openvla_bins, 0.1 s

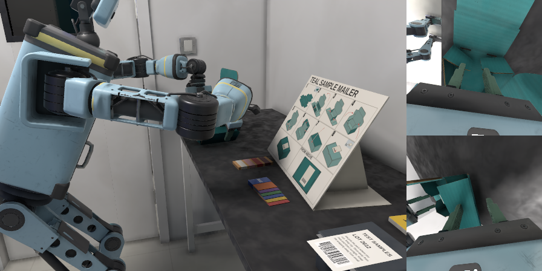R 82 -18 1188, -14 57 81, 26 81 -53, 55. L -11 -99 1426, 10 99 9, 96 -12 27, 41. Base. Camera 1235, -5 -95 -30

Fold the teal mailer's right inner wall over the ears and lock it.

126 124 133 121 129 126 127 128 128 128 128 128 128 97 128 128 128
